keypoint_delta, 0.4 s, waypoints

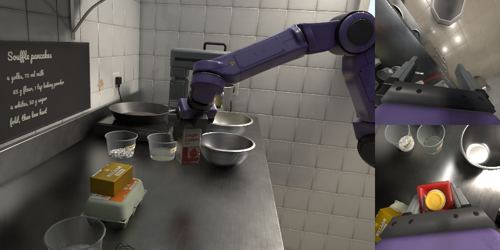R 16 253 811, -19 84 52, 94 0 34, 58. L 318 69 362, 0 100 0, 57 0 -82, 94. Camera 1320, 2 27 96, 100 -6 0

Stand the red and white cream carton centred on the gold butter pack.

R480461481489500479465500501 L500500500
